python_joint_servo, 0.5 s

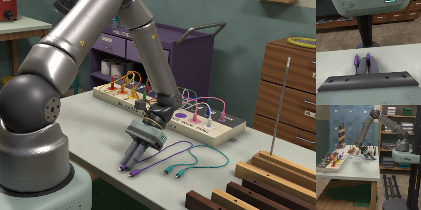R joints -20 52 -20 112 16 69 -13, 340 23 18, -74 -1 -67, 0 100 -1, 11. Torso joints 509. Camera -323 -643 573, 70 60 -37, 67 -74 6
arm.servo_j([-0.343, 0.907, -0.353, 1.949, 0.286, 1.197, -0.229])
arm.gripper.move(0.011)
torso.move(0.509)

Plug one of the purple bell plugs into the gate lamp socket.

arm.servo_j([-0.403, 0.649, -0.403, 2.030, 0.250, 1.138, -0.186])
arm.gripper.move(0.000)
